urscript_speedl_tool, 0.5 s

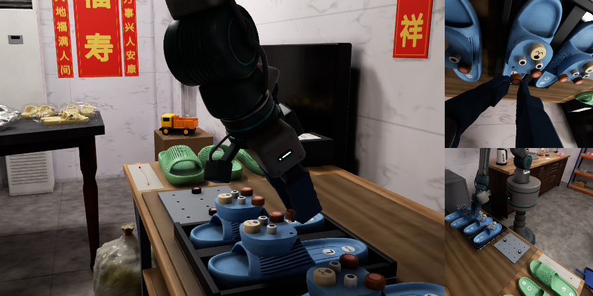R 99 198 562, 44 81 38, -37 -22 90, 17. Camera 322, 0 22 98, 100 0 0

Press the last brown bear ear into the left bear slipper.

speedl(in_tool([0.019, -0.018, 0.007, 0.00, 0.00, 0.00]), a=5)
rq_move(215)
